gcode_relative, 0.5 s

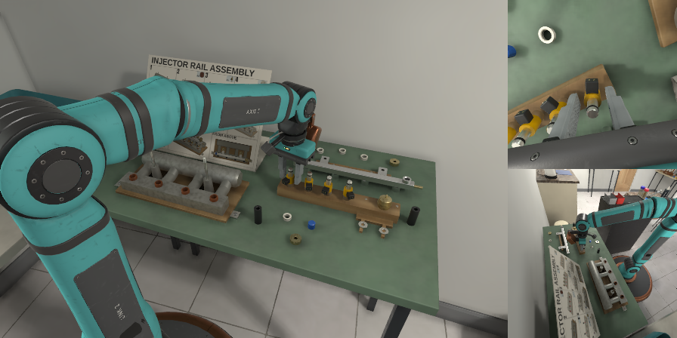R 575 94 60, 0 0 -100, -27 96 0, 36. Camera 50 -420 671, 48 62 -62, 78 -63 -3

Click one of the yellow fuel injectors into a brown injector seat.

G91 G1 X-0.2 Y-0.1 Z-1.0 A0.0 B0.0 C0.0 S0.1
